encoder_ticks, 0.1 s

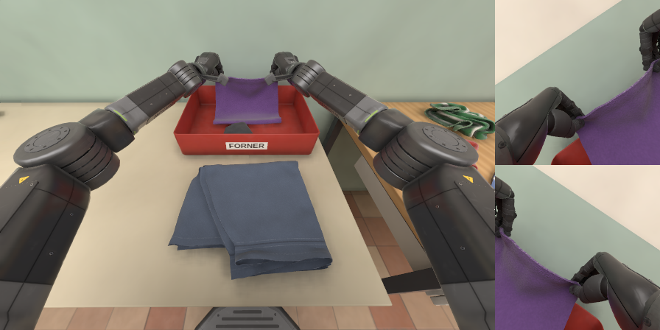R joints 104 16 -83 45 38 -19 49, 880 -100 145, 67 20 -72, 70 15 70, 0, tips 16 37 125, 21 52 126, 2 47 125, -13 47 122, -27 49 109. L joints 104 17 -83 45 38 -19 49, 880 104 144, 67 -19 -72, -70 15 -70, 0, tips 15 -41 124, 21 -51 126, 4 -49 125, -13 -47 121, -28 -49 109. Torso joints 131. Base. Head 0 34. Camera 209 0 398, 66 0 -75, 0 -100 0
3227,2230,1108,2556,2478,1831,2609,0,16,37,125,21,52,126,2,47,125,-13,47,122,-27,49,109,3227,2236,1105,2560,2480,1833,2607,0,15,-41,124,21,-51,126,4,-49,125,-13,-47,121,-28,-49,109,131,0,0,2048,2047,2440

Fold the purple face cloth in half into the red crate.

3241,2228,1098,2552,2505,1828,2595,0,19,73,107,19,29,116,5,38,120,-13,48,122,-27,49,109,3252,2236,1065,2556,2507,1838,2621,0,20,-74,106,19,-30,116,5,-40,120,-13,-48,121,-28,-49,109,131,0,0,2048,2047,2440
